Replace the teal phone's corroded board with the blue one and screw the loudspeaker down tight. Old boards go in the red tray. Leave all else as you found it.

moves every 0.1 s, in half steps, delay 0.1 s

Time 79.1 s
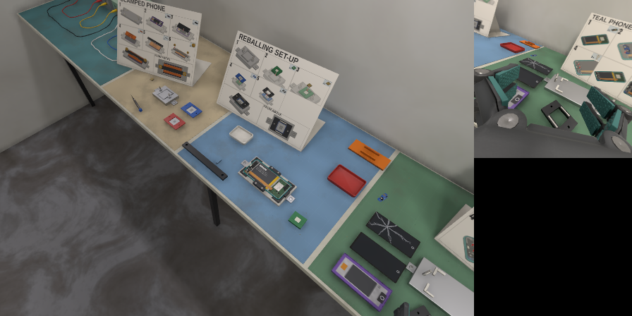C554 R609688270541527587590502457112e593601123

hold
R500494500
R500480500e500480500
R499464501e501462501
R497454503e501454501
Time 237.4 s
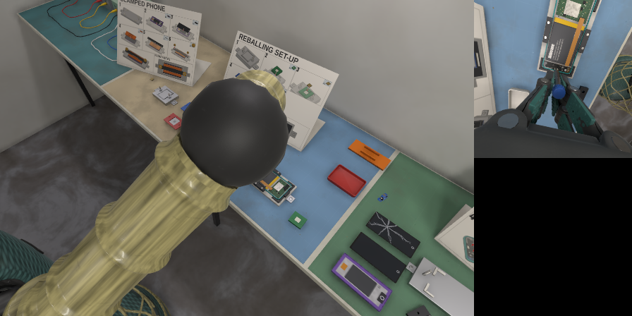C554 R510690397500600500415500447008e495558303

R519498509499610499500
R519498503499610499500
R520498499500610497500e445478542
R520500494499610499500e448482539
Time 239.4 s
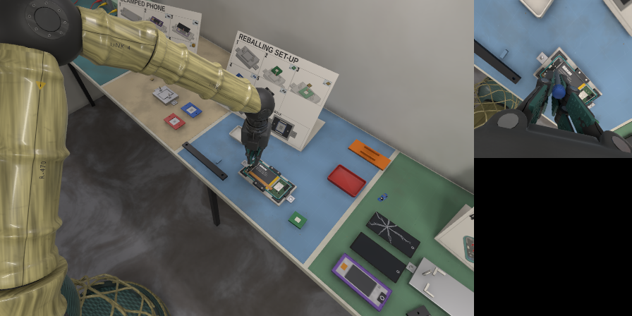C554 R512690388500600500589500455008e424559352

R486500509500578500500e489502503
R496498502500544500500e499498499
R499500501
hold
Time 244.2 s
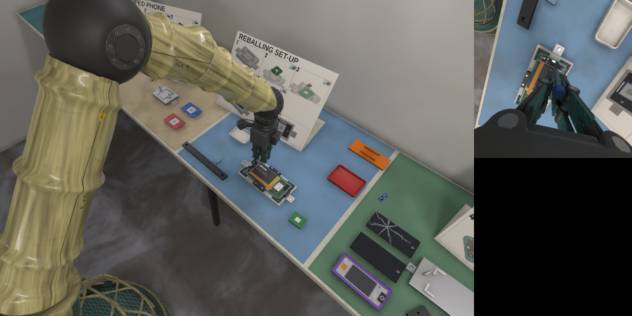C554 R519691391500600499549501587008e459549329

R502502507503462500500
R502500507501462499500
R500500508500462500500
R500502508500462500500
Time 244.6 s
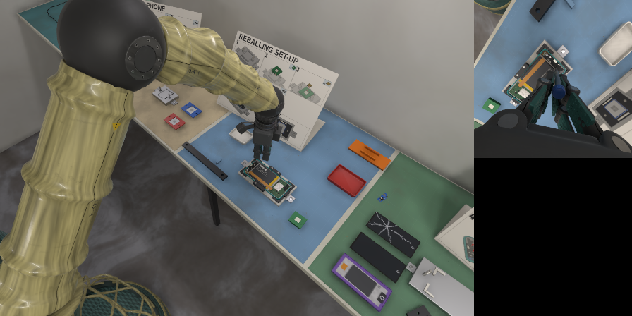C554 R519691392500600500522500598008e464549326

R500502508500462500500
R499502507500460500500
R499500507501460501500
R499502507501462501500
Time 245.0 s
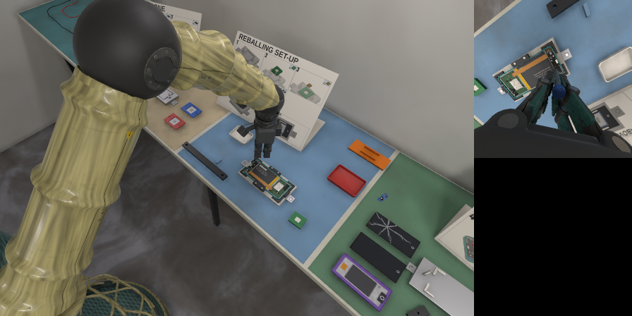C554 R519691394500600499492501600008e469550323

R499502507501462499500
R496502507501462499500
R496502507500462500500
R496502507501462501500
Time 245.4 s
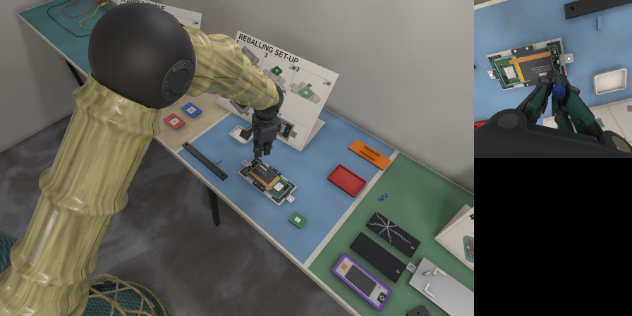C554 R519691395500600499464501593008e474551320

R496502507501462501500
R495500506500462500500
R495500506500462500500
R495502506501462501500
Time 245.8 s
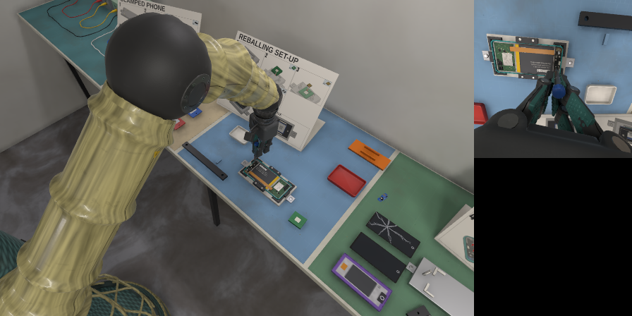C554 R518691397500600499438501579008e478552317

R495502506501462501500
R493502505500462500500
R493500505500466500500
R496500502500480500500
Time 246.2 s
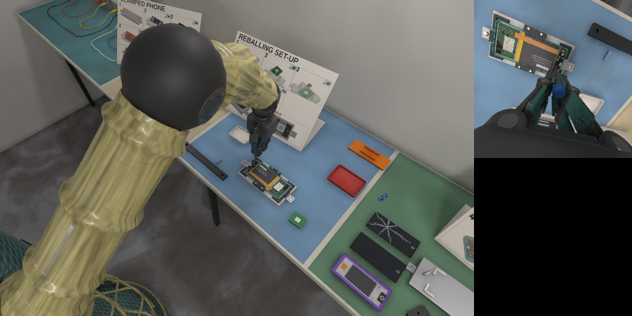C554 R517691398500600499419500558008e482554315

hold
hold
R499502501501496499500
R496502502500482500500
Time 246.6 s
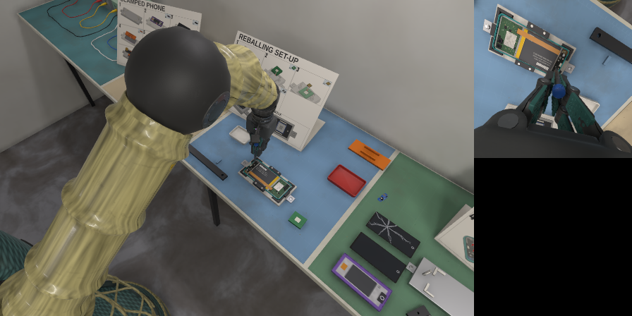C554 R517691398500600500416500555008e483554314

R494500503500468500500
R494502503501462501500
R492502503501460501500
R490502502500462500500
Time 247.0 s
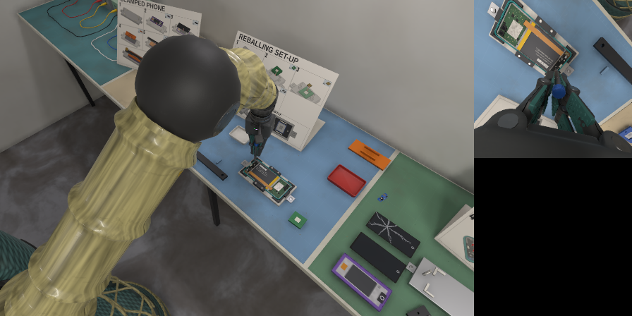C554 R515691398500600500405500531008e487556311

R492500500500462500500
R492502500500460500500
R492502500501460501500
R492502500501462501500
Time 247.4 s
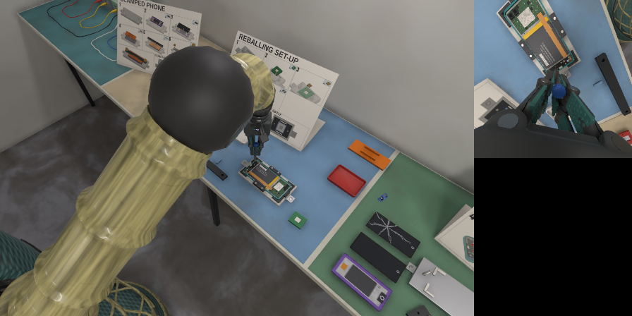C554 R514691399500600500400500502008e491557309

R493502499500462500500
R491502498500462500500
R491502498500462500500
R491502498500462500500
